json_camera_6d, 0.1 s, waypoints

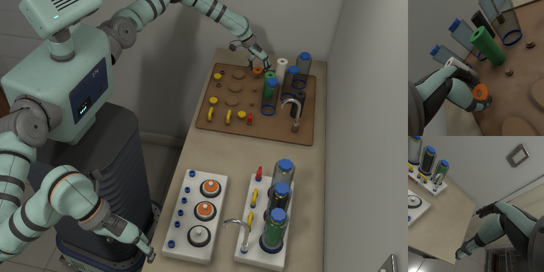R -156 235 838, 0 67 74, 92 28 -26, 81, tips 13 -10 103, 18 89 104, 3 90 105. L 224 -275 1637, 0 67 74, -92 -28 26, 37, tips 13 -13 104, 18 -62 105, 4 -63 105. Base. Camera 1906, 0 -67 -74
{"right": {"position": [-0.156, 0.235, 0.838], "rotation": [0.380, -0.686, 0.620, 0.925, 0.282, -0.255], "gripper": 0.081, "thumb": [0.013, -0.010, 0.103], "index": [0.018, 0.089, 0.104], "middle": [0.003, 0.090, 0.105]}, "left": {"position": [0.224, -0.275, 1.637], "rotation": [-0.383, 0.685, -0.620, -0.924, -0.283, 0.258], "gripper": 0.037, "thumb": [0.013, -0.013, 0.104], "index": [0.018, -0.062, 0.105], "middle": [0.004, -0.063, 0.105]}, "base": [0.000, 0.000, 0.000]}

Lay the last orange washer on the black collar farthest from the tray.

{"right": {"position": [-0.156, 0.236, 0.837], "rotation": [0.380, -0.687, 0.619, 0.925, 0.281, -0.256], "gripper": 0.081, "thumb": [0.013, -0.010, 0.103], "index": [0.018, 0.089, 0.104], "middle": [0.003, 0.090, 0.105]}, "left": {"position": [0.204, -0.299, 1.551], "rotation": [-0.384, 0.683, -0.621, -0.923, -0.285, 0.257], "gripper": 0.023, "thumb": [0.012, -0.017, 0.104], "index": [0.018, -0.060, 0.105], "middle": [0.004, -0.061, 0.104]}, "base": [0.000, 0.000, 0.000]}
